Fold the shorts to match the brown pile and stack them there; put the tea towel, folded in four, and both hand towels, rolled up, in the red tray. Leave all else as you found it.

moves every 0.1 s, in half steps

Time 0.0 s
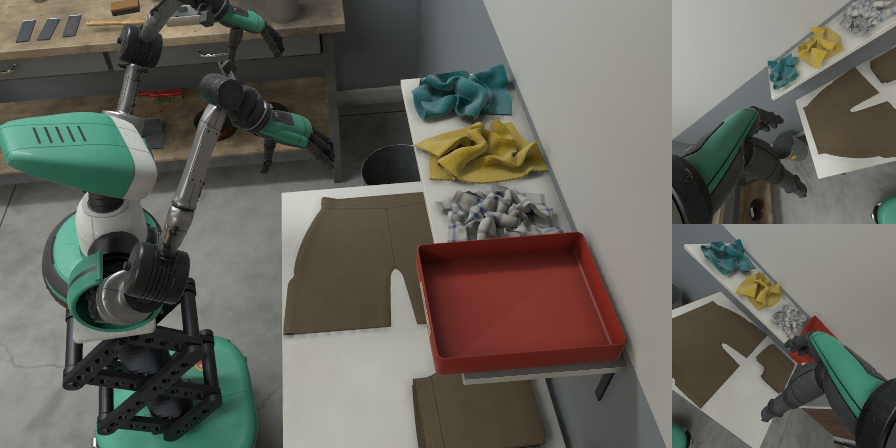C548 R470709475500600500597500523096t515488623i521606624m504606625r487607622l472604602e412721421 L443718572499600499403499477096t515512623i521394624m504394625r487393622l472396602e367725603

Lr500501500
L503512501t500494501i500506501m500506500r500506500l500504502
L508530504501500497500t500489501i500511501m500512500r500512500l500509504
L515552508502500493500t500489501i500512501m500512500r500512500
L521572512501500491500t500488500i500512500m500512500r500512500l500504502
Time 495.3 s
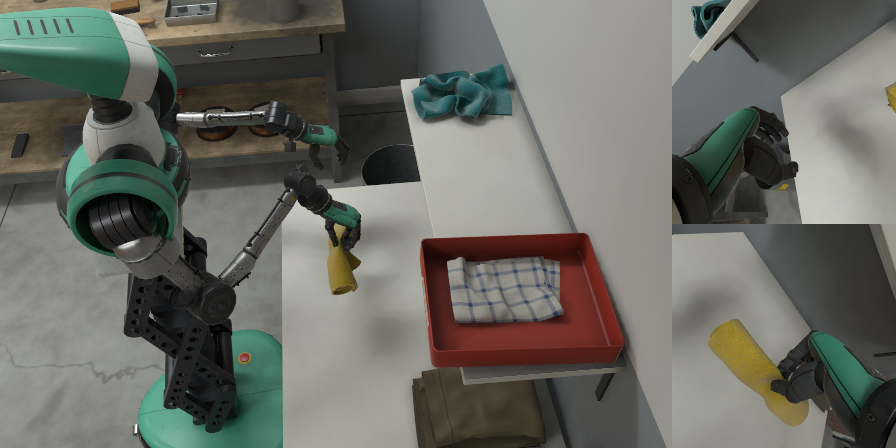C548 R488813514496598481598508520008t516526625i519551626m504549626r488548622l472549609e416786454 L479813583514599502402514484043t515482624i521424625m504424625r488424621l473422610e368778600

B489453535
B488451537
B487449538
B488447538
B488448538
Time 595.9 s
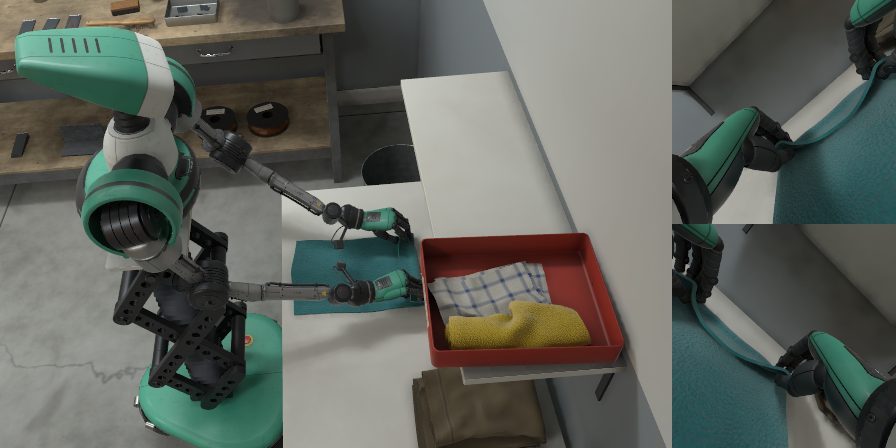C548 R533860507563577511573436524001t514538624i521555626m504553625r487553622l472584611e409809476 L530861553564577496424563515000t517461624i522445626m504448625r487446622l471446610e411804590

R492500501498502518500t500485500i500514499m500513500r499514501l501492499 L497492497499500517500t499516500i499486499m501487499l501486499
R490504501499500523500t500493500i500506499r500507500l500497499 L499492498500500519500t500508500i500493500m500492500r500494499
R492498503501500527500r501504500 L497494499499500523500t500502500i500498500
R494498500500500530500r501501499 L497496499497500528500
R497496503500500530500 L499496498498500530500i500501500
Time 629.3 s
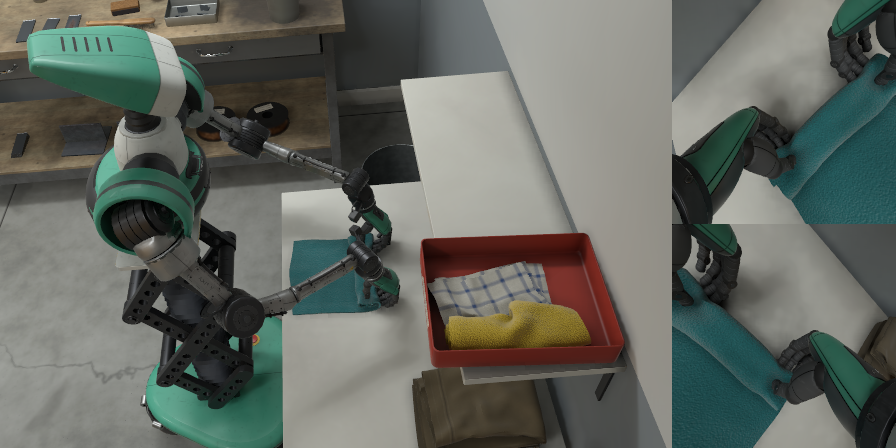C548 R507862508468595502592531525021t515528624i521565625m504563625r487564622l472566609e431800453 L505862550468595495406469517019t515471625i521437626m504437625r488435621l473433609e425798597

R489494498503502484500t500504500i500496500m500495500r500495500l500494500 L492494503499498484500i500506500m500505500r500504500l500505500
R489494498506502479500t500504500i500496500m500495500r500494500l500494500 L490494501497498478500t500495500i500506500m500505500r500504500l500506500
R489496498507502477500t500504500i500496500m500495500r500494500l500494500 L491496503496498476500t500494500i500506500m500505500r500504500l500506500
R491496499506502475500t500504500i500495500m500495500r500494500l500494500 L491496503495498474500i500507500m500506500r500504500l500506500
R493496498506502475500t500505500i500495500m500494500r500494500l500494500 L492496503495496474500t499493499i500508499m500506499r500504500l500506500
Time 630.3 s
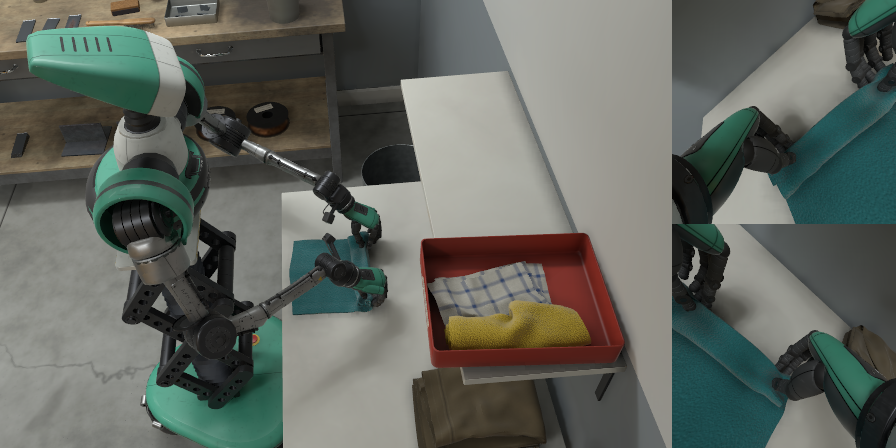C548 R505860507499600510597498523009t516530625i522555626m504552627r487547622l473549610e415804443 L503860550500600490401502515005t516468626i521447626m504448627r488447621l472450610e410803607

Ri499493499 Lt500484496i499508497m500503498r500507500
Ri499492498 L500500500t500478494i499511496m501504497
Rt499506499i499496499m500497499 Lt501478493i499512496m501506497
Rt500512497i499494497m500495498
R502500499t500518495i499491496m500494497
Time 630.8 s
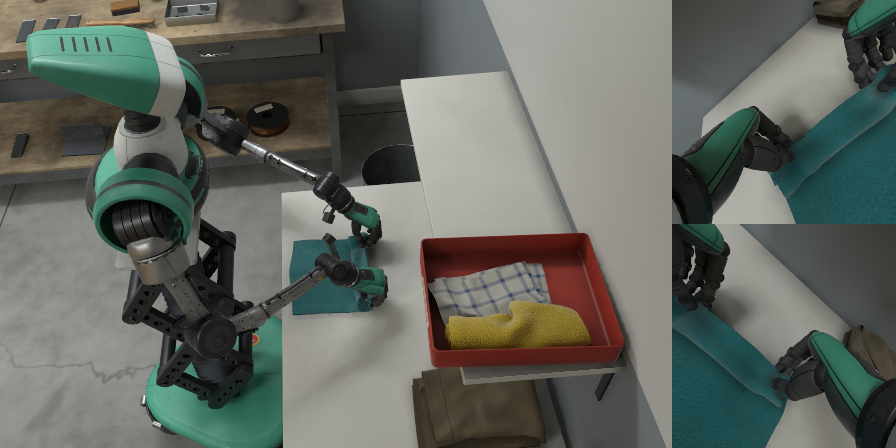C548 R505860507499600510597499523008t516530625i521554626m504553626r487547621l473549610e415804443 L503860550500600490401502515003t516465626i522447626m504447626r488452622l472451610e410803607

R506498500501500497500t501521494i499489496m501493497 L505498503499500498500
R513494500501500496500 L511496502499498496500
R521494499501500496500 L522494501501498496500
R527492499501500496500m500493497 L528494501501500496500
R530494500501500496500 L530494502499500496500
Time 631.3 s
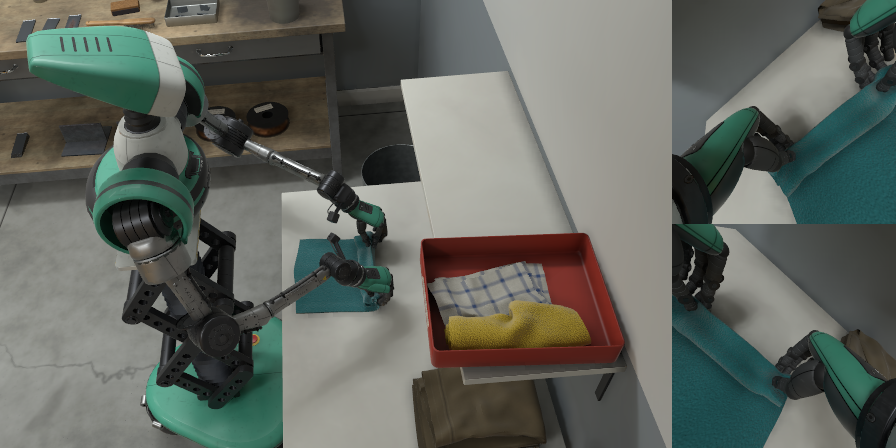C548 R509858508502599510597495523006t516533625i521554626m504553627r487547621l473549610e417804444 L507859550503599490401505514003t516465626i522447626m504447626r488452622l472451610e411802605

R532496502 L530496502499500496500
R532496502501500497500i499488496m500492497 L532498502
R532498500 L532498502
R532498500499500498500 L532496502501500497500
R534498501t500520494 L532498502
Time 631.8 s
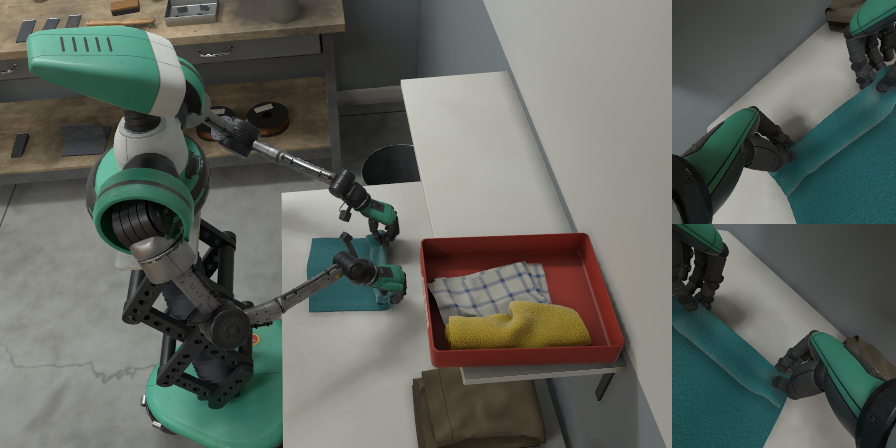C548 R518858508504599511597494523005t516532625i522553626m503552627r487547621l473549610e423803448 L516858551505599490401507514003t516465626i522447626m504447627r488452622l472451610e417801602

R532498502499500496500i498488496 L530500502499500498500
R532498502501500496500 L530498502499500496500
R530498500501502496500m501492496 L530498502501500496500
R532498500501502496500 L530498502501500496500
R525498500t501521493 L526498502
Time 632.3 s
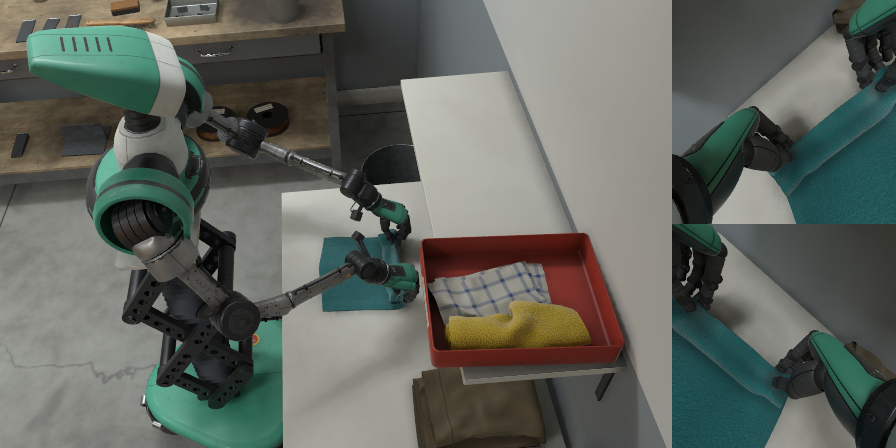C548 R527858509507599511597490522005t516532626i521552626m503552627r487547621l473549610e428801452 L525858551508599490401509514003t516465626i522447626m504447627r488452622l472451610e423799598

R519498500499500498500 L520498502501498496500
R508494499501500496500e504496494 L509494501
R500490500500500494500 L498490501500500494500
R491486499499500490500 L490486501501500491500
R485482499498500488500 L486484503502498489500
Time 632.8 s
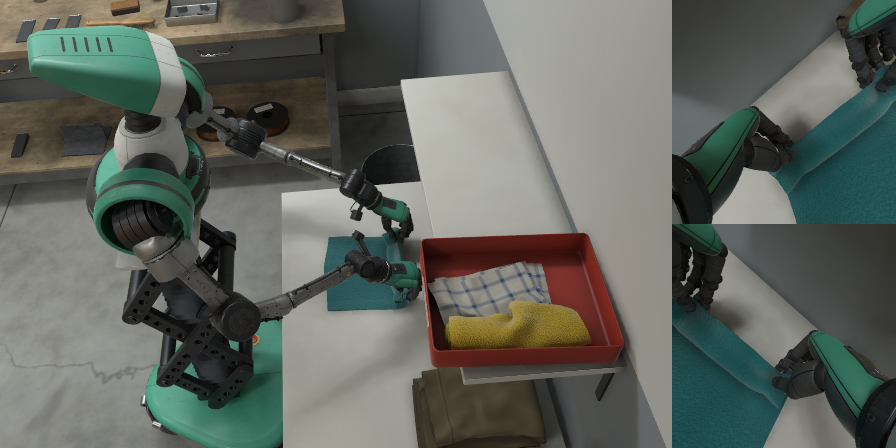C548 R528855509513599510596485522005t516532625i521552626m503552627r487547621l473549610e428801452 L526856551514599491402515514003t516465626i522447626m504447627r488452622l472451610e422799598

R480484498499502485500 L484482501503498484500
R478486499501502483500 L479486501502498482500
R477492499498500482500 L475492500502500482500e465514516
R476494498499500484500 L475496500503500484500
R475498500499500484500 L475498500503500484500
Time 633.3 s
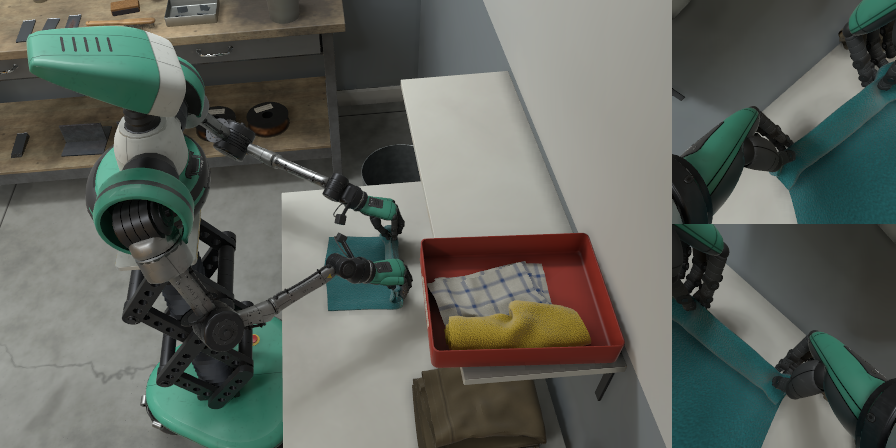C548 R523852508528596510593471521005t516533625i521553626m503552627r487547621l473549610e419805448 L521853551529596493405529514003t516464626i522447626m504446627r488452622l472451610e413803602

R474500498497500484500 L475500500503500484500
R474500498497500486500 L475500500504498486500
R474500498499500485500 L475502500502498487500
R475502500499500485500 L475504500502500487500
R475506500497500486500 L475506500502500487500
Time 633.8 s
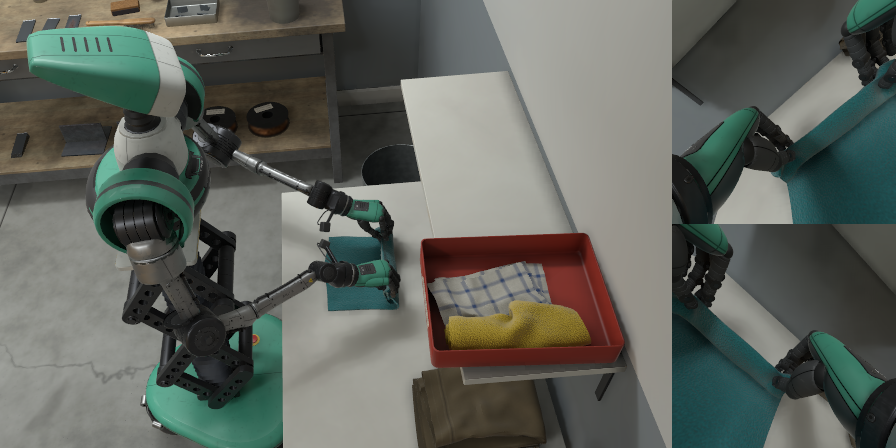C548 R516852508541591508588458522005t516533625i521553626m503552627r487547621l473549610e408808448 L514853551541591495410541514003t516464626i522447626m504446627r488452622l472451610e402807601

R476506498498500488500 L475506500502500487500
R474510498500500487500 L477508501502500489500
R477510499500500487500 L477510499502500489500
R477512499498498488500e464508512 L477512501502500489500
R478510499499500490500e465506514 L477512499502500489500
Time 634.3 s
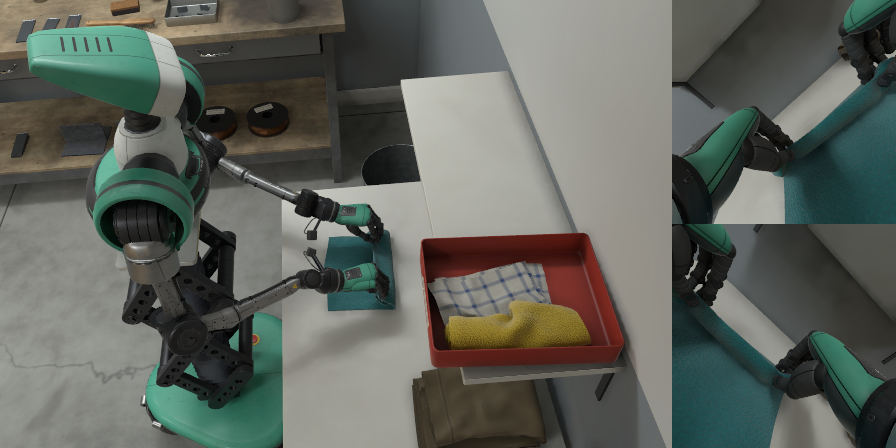C548 R510855508551586508583449523005t516533625i521553626m503552627r487547621l473549610e397811451 L508855550551586497415551515002t517464626i522447626m504446627r488452622l472451610e392811597

R477512499501500489500e460506520 L477512501501500489500
R478512497501500489500 L479512501501500489500
R478514499501498489500 L479514501501500489500
R483510499501500491500e468504524 L481514500501500491500e470504474
R487508498500500494500e480502515 L485510501500500494500e480502486
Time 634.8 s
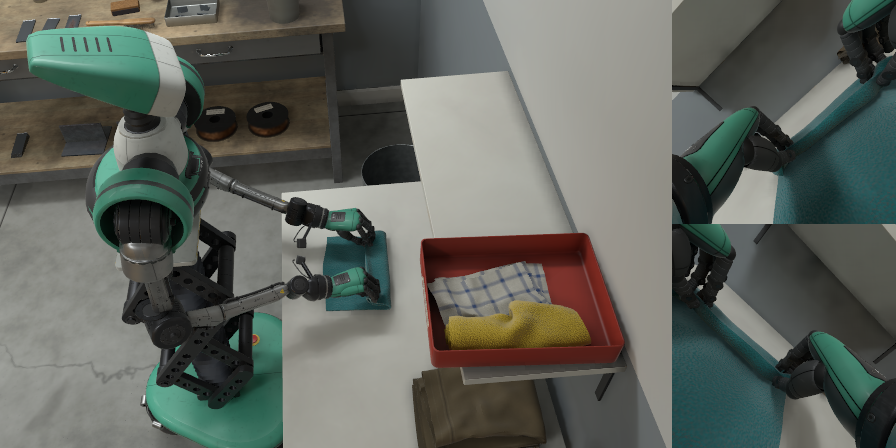C548 R505858507558581508578442523004t516533625i521553626m503552627r487547621l473549610e387812457 L503858550558581497420558516002t517464626i522447626m504446627r488452622l472451610e382812590

L494504500
hold
hold
R498500501500502506500 L499500498501500508500
R496500501499502515500t500514496i500495498m501497497r500505501l498505500 L498498494501500515500t500487495i499506497m500502497r499496501l499495500
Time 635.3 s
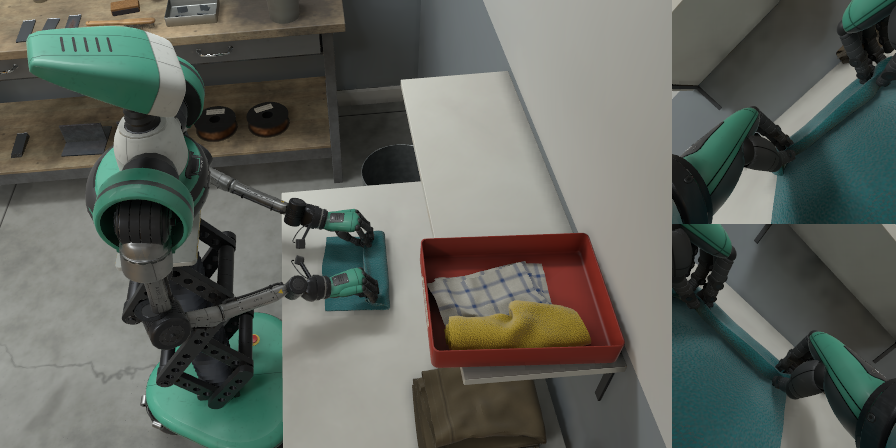C548 R504858507556582508580444522005t516533625i521553626m503552627r487547621l473549610e387812457 L502859550556583497419556516003t517464626i522447626m504446627r488452622l472451610e382812591

R497496499499502522500t499501499i500507500m501509499r500511501l497514501 L498496494500500519500t499501498i499493500m500491499r500489501l498487501
R496494499499502523500t499491499i500515500m501514499r499520501l499520500 L497494497498500524500t499512499i499489499m500485499r499480501l499480501
R496492499502500525500t499489499i500517498m501516498r500521501 L496490499496500527500t499514499i499483498m500485499r500478501l501481500
R498488501502500525500t499488499i500516498m501513499r501513499 L496488499496500525500t499513500i500484498r500487499
R502484499503500527500t500495500i500507499m500506500r501506499l501506499 L500484500496500527500t499506500i500491500r501494499l502494499
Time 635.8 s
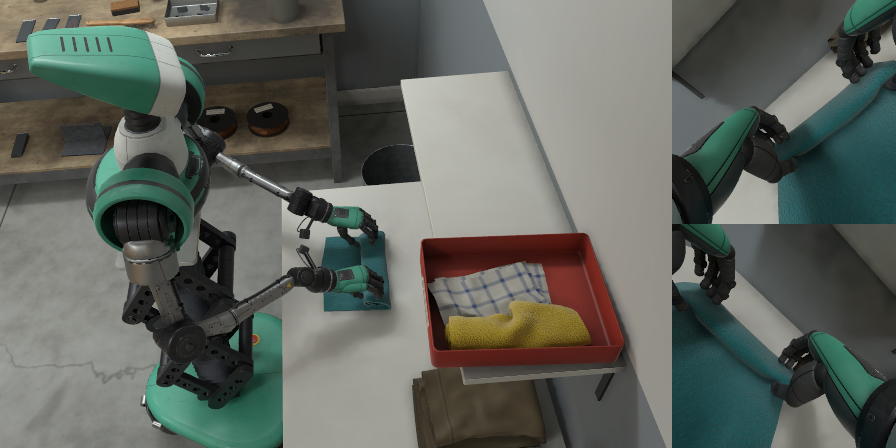C548 R503857508537593508590462522035t515522624i521572625m504571625r487570622l472569610e397809445 L501857549537593495408537514033t515477624i521429625m504429625r487429622l472428610e391809602

R504482499501500529500t500499500i500501500m500502500 L506482500497500528500t500501500i500498500m500499500
R510480499500500532500 L511478501498502530500
R515476501501500534500t500501500 L515476499498502532500i500501500
R520474502499498534500i500499500e568480496 L519474500499502534500
R526476502497498535500e571480505 L525476500499502534500
